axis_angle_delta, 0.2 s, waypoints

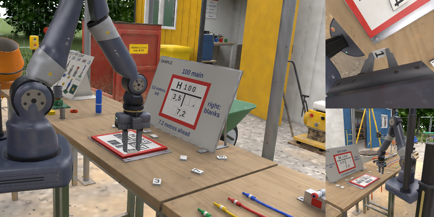R 374 30 61, 0 -1 -100, 100 6 0, 35. Base. Camera 70 -1060 486, 34 91 -24, 94 -34 6

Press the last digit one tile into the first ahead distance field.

position: -0.7 6.0 0.0; rotation: 0.06 -0.09 0.99 4.0; gripper: 0.0
base: 0.0 0.0 0.0
